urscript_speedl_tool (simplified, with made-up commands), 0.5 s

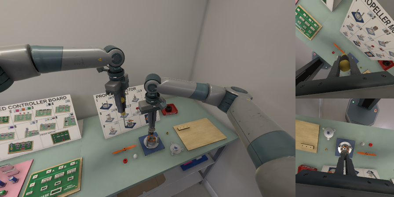R 23 492 448, 0 100 0, -93 0 -36, 7. L -132 380 459, 0 100 0, 27 0 96, 29. Base. Camera 667, 0 57 82, 100 0 0

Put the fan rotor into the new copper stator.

right: speedl(in_tool([0.001, 0.000, 0.050, 0.00, 0.00, 0.00]), a=5)
right: rq_move(255)
left: speedl(in_tool([0.000, 0.000, 0.000, 0.00, 0.00, 0.00]), a=5)
left: rq_move(218)
set_base([0.000, 0.000, 0.000])
